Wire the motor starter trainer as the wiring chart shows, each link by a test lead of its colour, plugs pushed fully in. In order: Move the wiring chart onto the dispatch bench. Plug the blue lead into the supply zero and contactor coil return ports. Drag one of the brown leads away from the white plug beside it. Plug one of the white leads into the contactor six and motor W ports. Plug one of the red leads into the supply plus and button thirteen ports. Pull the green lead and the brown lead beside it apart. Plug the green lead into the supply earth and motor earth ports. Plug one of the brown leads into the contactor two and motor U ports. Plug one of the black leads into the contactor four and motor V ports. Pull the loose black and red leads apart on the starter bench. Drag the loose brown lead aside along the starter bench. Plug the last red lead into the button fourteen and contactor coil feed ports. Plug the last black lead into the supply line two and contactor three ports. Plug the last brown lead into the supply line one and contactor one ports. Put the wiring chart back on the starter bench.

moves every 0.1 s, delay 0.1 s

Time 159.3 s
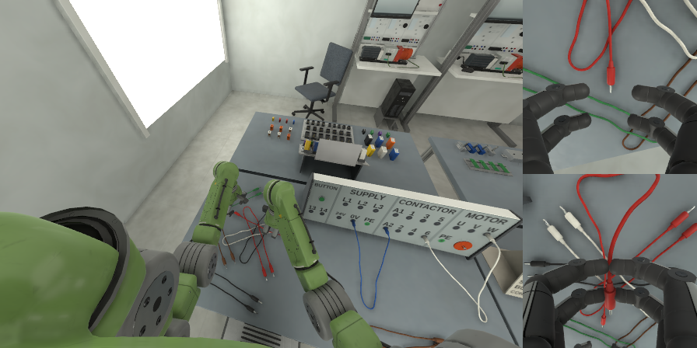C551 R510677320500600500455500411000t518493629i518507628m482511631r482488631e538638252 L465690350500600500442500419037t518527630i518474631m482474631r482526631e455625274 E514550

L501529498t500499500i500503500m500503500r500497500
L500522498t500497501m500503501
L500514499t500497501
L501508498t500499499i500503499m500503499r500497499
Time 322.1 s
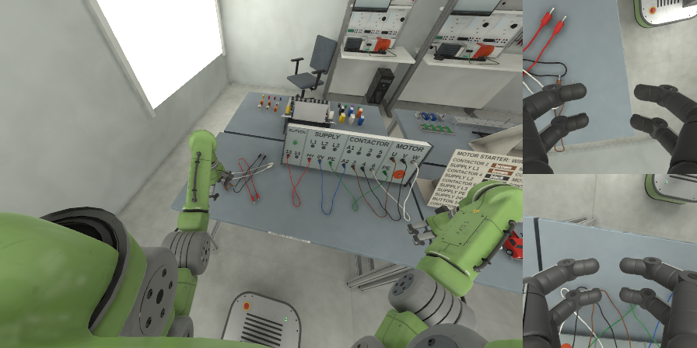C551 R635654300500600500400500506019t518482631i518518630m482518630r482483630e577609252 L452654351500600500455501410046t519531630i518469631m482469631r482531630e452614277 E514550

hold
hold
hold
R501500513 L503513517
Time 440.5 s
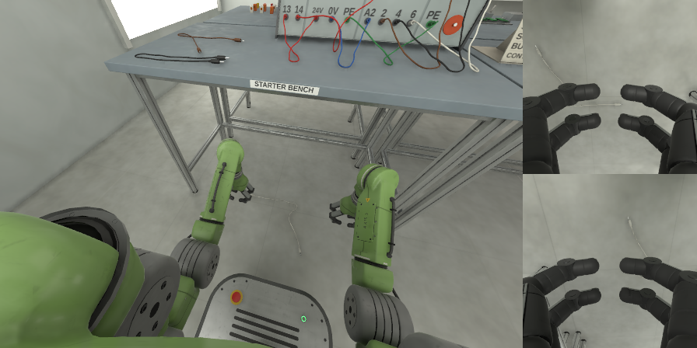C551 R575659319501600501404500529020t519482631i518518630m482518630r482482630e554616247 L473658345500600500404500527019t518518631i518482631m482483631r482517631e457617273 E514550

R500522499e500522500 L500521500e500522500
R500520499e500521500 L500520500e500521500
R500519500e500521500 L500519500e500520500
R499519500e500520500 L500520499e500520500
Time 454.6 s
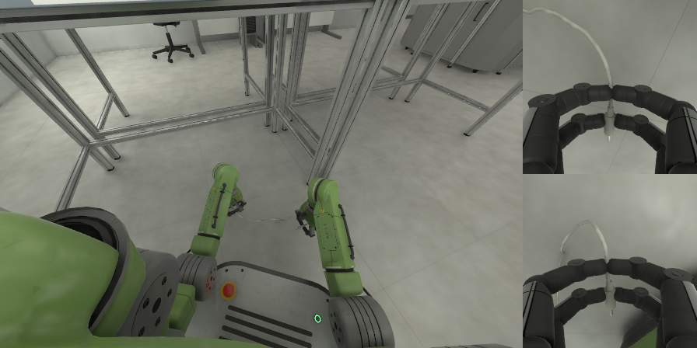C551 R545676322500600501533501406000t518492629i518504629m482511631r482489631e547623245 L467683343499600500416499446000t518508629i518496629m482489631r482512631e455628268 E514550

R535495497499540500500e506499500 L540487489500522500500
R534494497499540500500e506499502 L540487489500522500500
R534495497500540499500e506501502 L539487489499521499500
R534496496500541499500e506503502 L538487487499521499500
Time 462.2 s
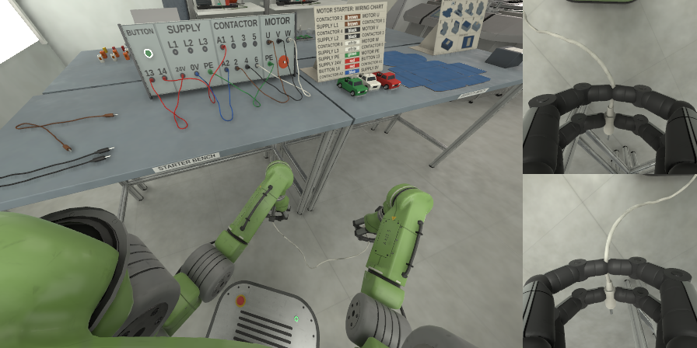C551 R595667307500600500403500525000t518493629i518504629m482511631r482489632e557627243 L510667329500600500403500525000t518507629i518496629m482489631r482511631e465622269 E514550

R499488500e500486500 L499489500e499486499
R499491499e500490500 L499492500e499491499
R500495499e500495500 L500495499e500496500
Re501499501
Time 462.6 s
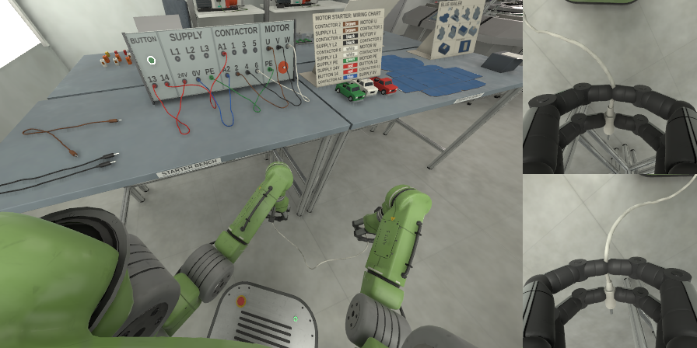C551 R595668307500600500403500524000t518493629i518504629m482511631r482489632e557626243 L510668329500600499403500525000t518507629i518496629m482489631r482511631e465622269 E514550

Re500499501 Le500500500
L499499500
Re500499500 Le499499500
hold
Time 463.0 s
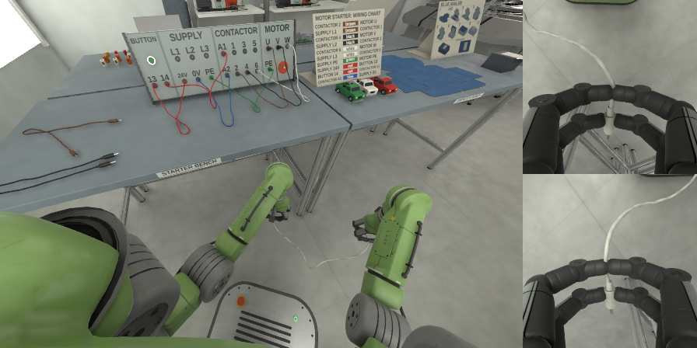C551 R595668307500600500403500525000t518493629i518504629m482511631r482489632e557626243 L510668329500600499403500525000t518507629i518496629m482489631r482511631e465622269 E514550

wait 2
R499498499e500499501 L500498499e500499500
R499496499e500497501 L500496499e500497500
R499492500e500493501 L499492499e500494500
R500488500e500489501 L499489500e500490500
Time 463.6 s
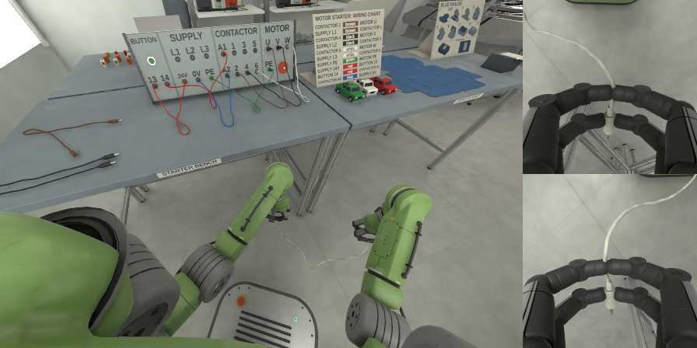C551 R595668307500600500403500525000t518493629i518504629m482511631r482489632e557626243 L510668329500600499403500525000t518507629i518496629m482489631r482511631e465621269 E514550

R500485499e500487501 L499486500e500487500
R500483499e501485501 L500483500e500485501
R500480499e501483502 L500479499e500483501
R500478500e501481502 L500478499e500481501
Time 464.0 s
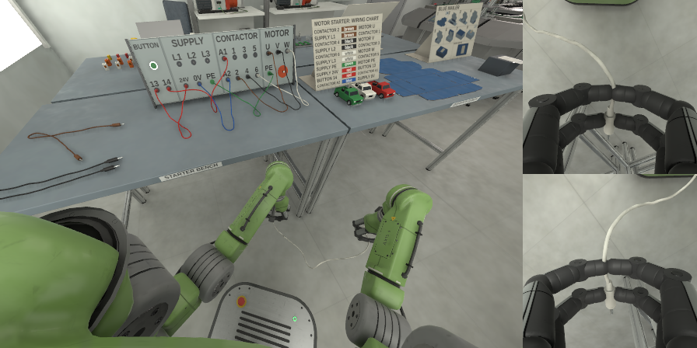C551 R595667307500600500403500525000t518493629i518504629m482511631r482489632e557626243 L510667329500600499403500525000t518507629i518496629m482489631r482511631e465621269 E514550

R499479500e501480501 L499480499e500481500
R499480499e500480501 L499481499e500481500
R499481499e500481501 L499481500e500481500
R500480499e501481501 L500480500e500481501
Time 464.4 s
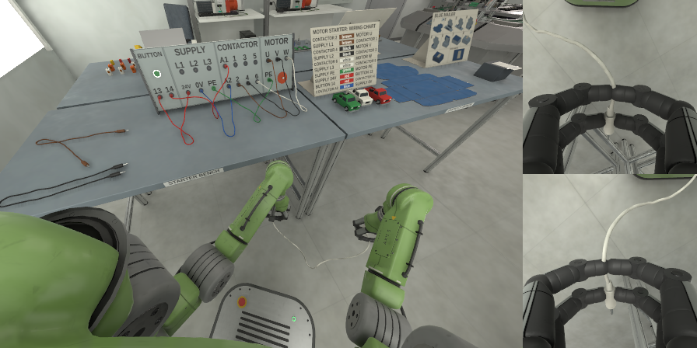C551 R595666307500600500403500525000t518493629i518504629m482511631r482489632e557625243 L510667329500600499403500525000t518507629i518496629m482489631r482511631e465621269 E514550

R500480500e501481501 L500480500e500481500
R500481500e501481501 L500481499e500481500
R499482499e500482501 L499482499e500482500
R499482499e500482501 L499482499e500483500
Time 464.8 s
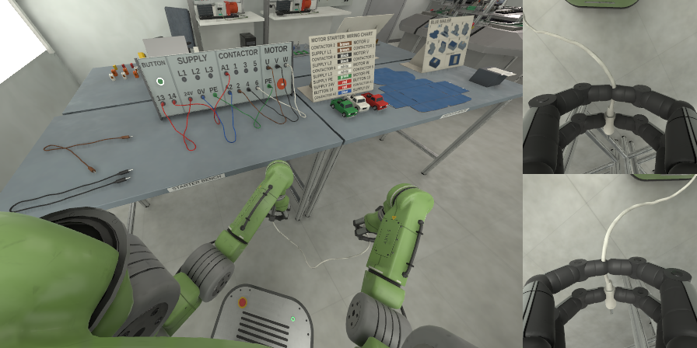C551 R595666307500600500403500525000t518493629i518504629m482511631r482489632e557625243 L510666329500600500403500525000t518507629i518496629m482489631r482511631e465621269 E514550

R499481499e500482501 L499481499e500482500
R500481499e501482501 L500481499e500482500
R500505499e500503500 L499505499e500503500
Re500513501 Le500513501
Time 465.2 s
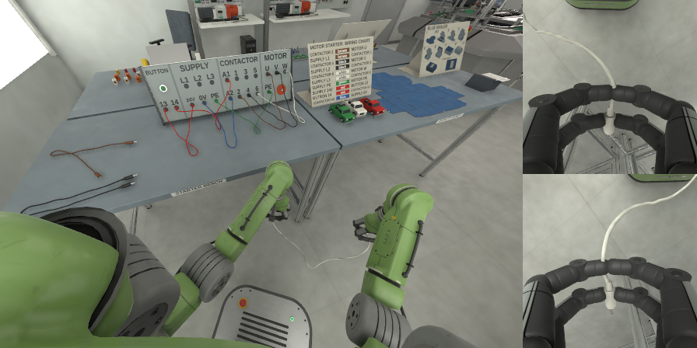C551 R595666307500600500403500525000t518493629i518504629m482511631r482489632e557625243 L510666329500600499403500525000t518507629i518496629m482489631r482511631e465621269 E514550

L499508500
R500495501
hold
hold
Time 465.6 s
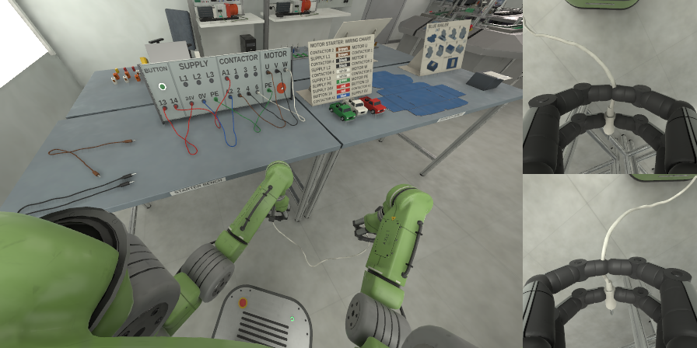C551 R595667307500600500403500525000t518493629i518504629m482511632r482489632e557626243 L510667329500600499403500525000t518507629i518496629m482489631r482511631e465622269 E514550

R499498499 L499498499
R500494499 L500494499
R500490500e500490501 L500490500e500490501
R500485500e500484500 L499485500e500485500
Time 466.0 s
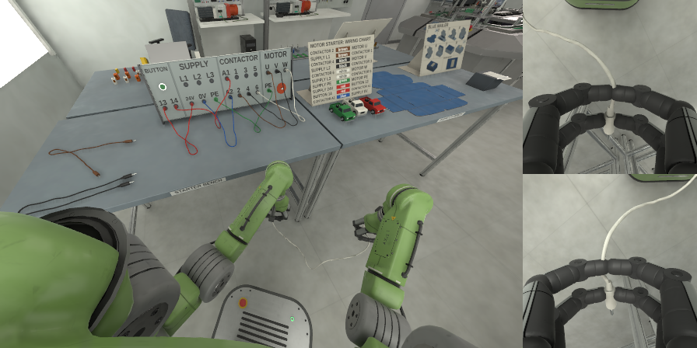C551 R595666307500600500403500525000t518493629i518504629m482511632r482489632e557626243 L510666329500600499403500525000t518507629i518496629m482489631r482511631e465621269 E514550

R499481499e500480500 L499482499e500481500
R499478499e500479500 L499479499e500479500
R499474499e500476501 L500475499e500476501
R499471499e501474501 L500471499e501474501
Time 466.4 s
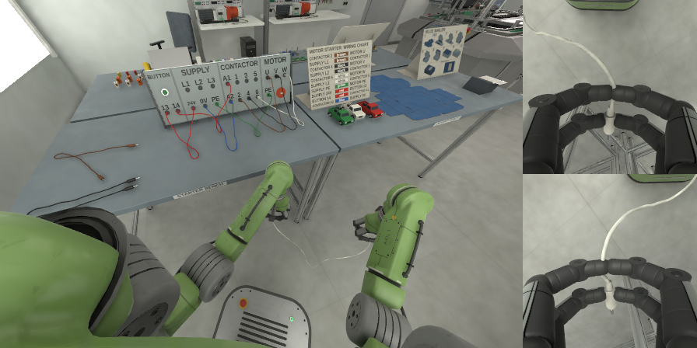C551 R595666307500600500403500525000t518493629i518504629m482511632r482489632e557625243 L510666329500600499403500525000t518507629i518496629m482489631r482511631e465621269 E514550

R499473499e500475501 L499472499e501475501
R500475500e501476501 L499474499e500476501
R500476500e501477501 L499477500e500477501
R500476500e500477501 L500477500e500477501
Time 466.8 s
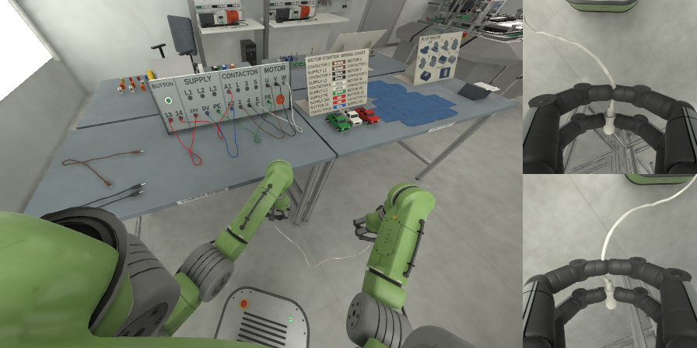C551 R595665307500600500403500525000t518493629i518504629m482511632r482489632e557625243 L510665329500600499403500525000t518507629i518496629m482489631r482511631e465620269 E514550

R500477499e500477500 L500477499e500477500
R499477499e500477500 L499476499e500477500
R499476499e500477500 L499476499e500477500
R499476499e500477501 L499476499e500477501
